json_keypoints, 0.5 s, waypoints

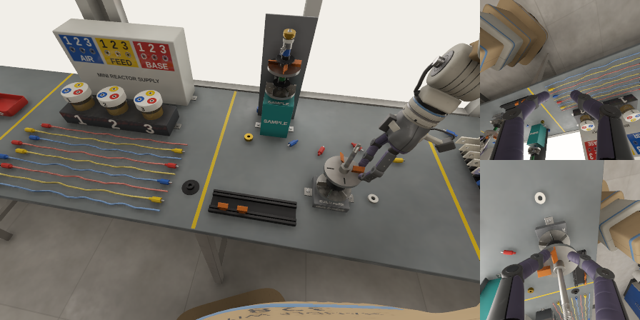R 319 -363 143, 0 26 -97, -79 59 16, 27, tips 0 -24 148, 0 20 146. L 338 309 269, 18 -18 -97, 71 70 0, 33, tips 0 25 146, 0 -25 147. Base. Head -14 52. Camera 92 -18 566, 60 -15 -79, -24 -97 0
{"right": {"points": [319.7, -393.6, 258.4, 338.1, -376.6, 138.7, 300.7, -348.5, 146.3], "thumb": [0.0, -24.1, 147.6], "index": [0.0, 20.0, 146.2]}, "left": {"points": [315.8, 330.9, 384.8, 356.5, 327.6, 268.8, 318.6, 290.1, 268.9], "thumb": [0.0, 25.2, 146.1], "index": [0.0, -24.8, 146.8]}, "base": [0.0, 0.0, 0.000], "head": [-0.245, 0.906]}

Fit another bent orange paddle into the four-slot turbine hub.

{"right": {"points": [302.6, -366.1, 356.3, 333.5, -358.8, 238.4, 295.6, -334.7, 238.5], "thumb": [0.0, -21.4, 146.0], "index": [0.0, 20.1, 146.1]}, "left": {"points": [314.5, 329.9, 385.6, 355.6, 327.0, 269.7, 317.3, 289.0, 269.6], "thumb": [0.0, 25.4, 146.2], "index": [0.0, -25.2, 147.0]}, "base": [0.1, 0.0, 0.000], "head": [-0.246, 0.903]}
